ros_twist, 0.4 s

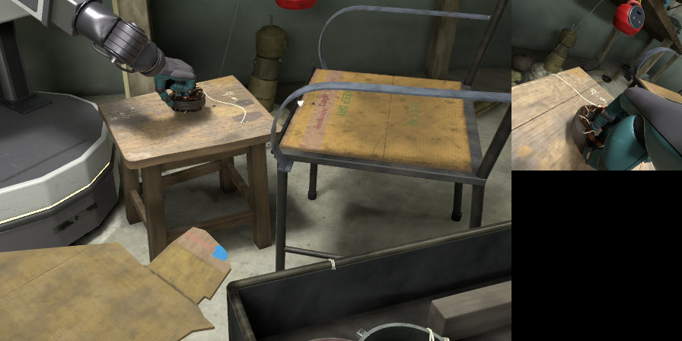R 503 205 414, -14 17 -98, 22 97 14, 16, tips 13 29 122, 22 61 123, 1 60 122, -8 29 64, -16 31 56. Camera 1339 -636 939, -50 69 -53, 81 58 -1

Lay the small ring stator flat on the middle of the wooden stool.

twist: {linear: {x: 0.002, y: 0.007, z: -0.048}, angular: {x: -0.01, y: 0.01, z: 0.00}}
gripper: {position: 0.000}
thumb: {thumb_x: -0.004, thumb_y: 0.001, thumb_z: 0.000}
index: {index_x: 0.000, index_y: 0.000, index_z: 0.000}
middle: {middle_x: 0.000, middle_y: 0.000, middle_z: 0.002}
ring: {ring_x: 0.000, ring_y: 0.000, ring_z: 0.000}
little: {little_x: 0.000, little_y: 0.000, little_z: 0.000}
